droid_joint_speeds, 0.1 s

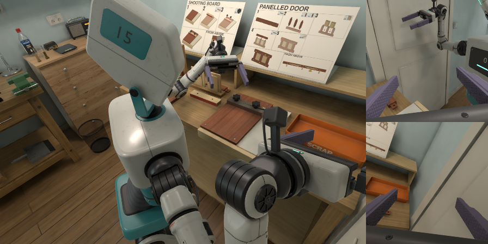R joints 7 80 67 125 -86 90 4, 375 -405 1238, 95 13 -29, 22 -92 33, 128. L joints 59 34 -22 94 -48 88 -37, 405 70 1125, -29 -94 -17, -95 28 11, 128. Torso joints 254. Base. Camera 31 -559 1562, 19 74 -65, 93 -35 -13

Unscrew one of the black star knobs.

[0.00, 0.00, 0.00, 0.00, 0.00, 0.00, 0.00, 0.00, 0.09, 0.01, -0.03, -0.10, -0.06, 0.16, -0.15, 0.00, 0.000, 0.000, 0.000, 0.00]
